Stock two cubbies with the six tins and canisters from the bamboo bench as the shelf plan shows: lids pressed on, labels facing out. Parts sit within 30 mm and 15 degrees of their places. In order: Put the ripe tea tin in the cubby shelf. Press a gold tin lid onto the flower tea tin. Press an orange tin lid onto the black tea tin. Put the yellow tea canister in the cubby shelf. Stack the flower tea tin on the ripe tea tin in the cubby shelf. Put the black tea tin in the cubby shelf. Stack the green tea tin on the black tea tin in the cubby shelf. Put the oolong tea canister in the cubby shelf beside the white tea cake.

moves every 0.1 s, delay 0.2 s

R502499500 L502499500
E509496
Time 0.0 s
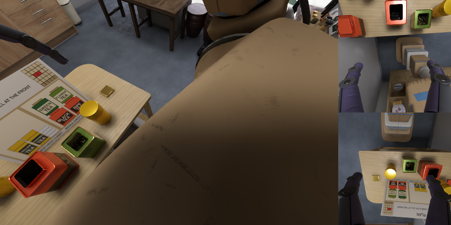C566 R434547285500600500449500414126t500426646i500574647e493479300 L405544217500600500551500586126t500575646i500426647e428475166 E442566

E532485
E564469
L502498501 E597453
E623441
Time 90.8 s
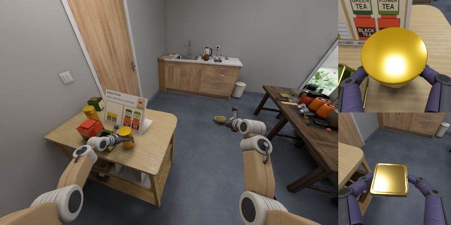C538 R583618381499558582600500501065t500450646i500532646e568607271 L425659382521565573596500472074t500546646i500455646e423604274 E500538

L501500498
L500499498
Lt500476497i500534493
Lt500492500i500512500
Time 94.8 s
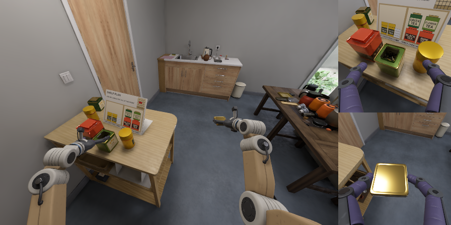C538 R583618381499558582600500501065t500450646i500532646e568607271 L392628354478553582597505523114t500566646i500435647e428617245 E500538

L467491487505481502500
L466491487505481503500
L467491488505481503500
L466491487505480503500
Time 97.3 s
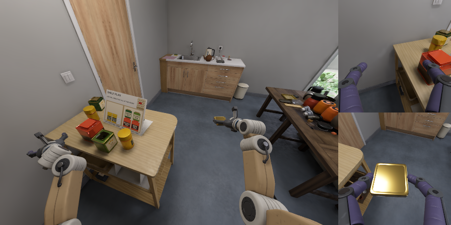C538 R583618382499558582600500501065t500450646i500532646e567607270 L352618340422535552555499584114t500566646i500435647e428614255 E500538

B522468520
B523465522
B526461524
B529458525
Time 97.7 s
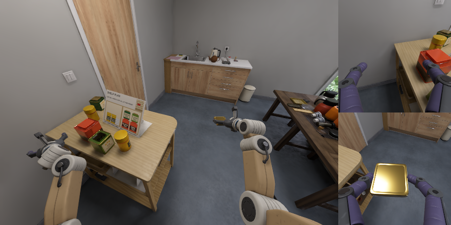C538 R583618382499558582600500501065t500450646i500532646e566607270 L352618340422535552555499584114t500566646i500435647e427614255 E500538

B531455528
B532453529
B534450531
L501498498 B536448532
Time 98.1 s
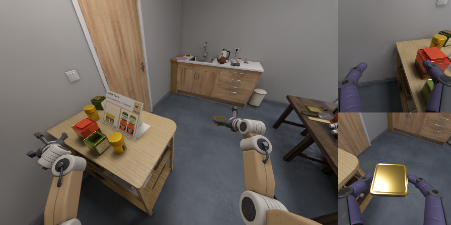C538 R583618382499558582600500501065t500450646i500532646e566607269 L352618340422535552555499584114t500566646i500435647e427614255 E500538

B537447533
B539444535
B540443536
B541442536
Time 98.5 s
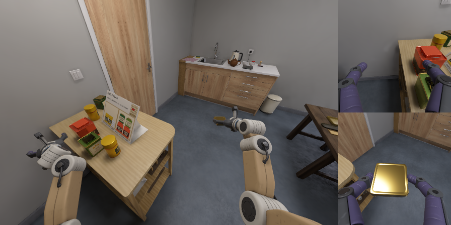C538 R583618382499558582600500501065t500450646i500532646e565607269 L352618339422535552555499584114t500566646i500435647e426614255 E500538

B542440537
B543438538
B543438538
B544438539
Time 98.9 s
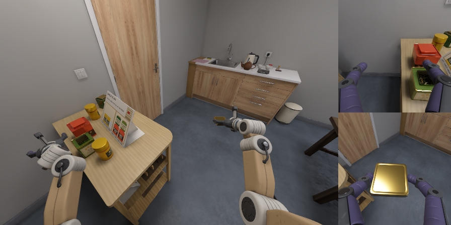C538 R583618382499558582600500501065t500450646i500532646e565607268 L352618340422535552555499584114t500566646i500435647e426614255 E500538

B542440538
B542440537
B543439538
B542440537
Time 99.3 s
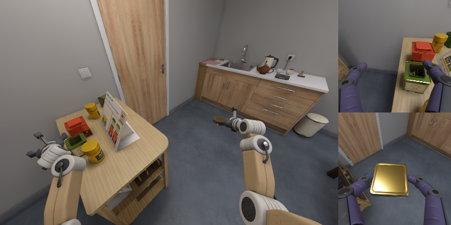C538 R583618382499558582600500501065t500450646i500532646e565607269 L352618339422535552555499584114t500566646i500435647e426614255 E500538

B540442535
B540442536
B537447534
B537447533
